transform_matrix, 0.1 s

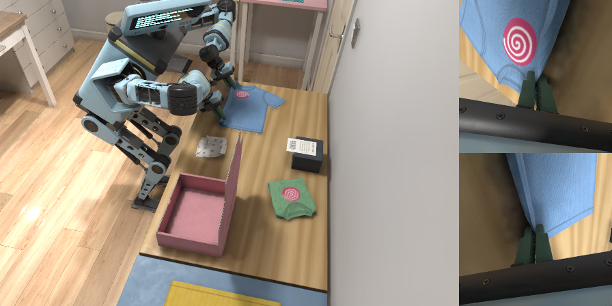R 460 -116 805, 58 -1 -82, 82 1 58, 4. L 466 129 803, 58 0 -81, -81 1 -58, 5. Base. Camera 670 -1309 1813, -10 69 -71, 98 18 4
right matrix: -0.002 0.817 0.576 0.460 1.000 0.008 -0.007 -0.116 -0.010 0.576 -0.817 0.805; gripper: 0.004
left matrix: -0.005 -0.813 0.582 0.466 -1.000 0.005 0.000 0.129 -0.003 -0.582 -0.813 0.803; gripper: 0.005
base: 0.000 0.000 0.000

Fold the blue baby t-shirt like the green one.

right matrix: -0.002 0.818 0.576 0.460 1.000 0.007 -0.006 -0.116 -0.009 0.576 -0.818 0.807; gripper: 0.022
left matrix: -0.004 -0.813 0.582 0.466 -1.000 0.005 0.000 0.129 -0.003 -0.582 -0.813 0.805; gripper: 0.022
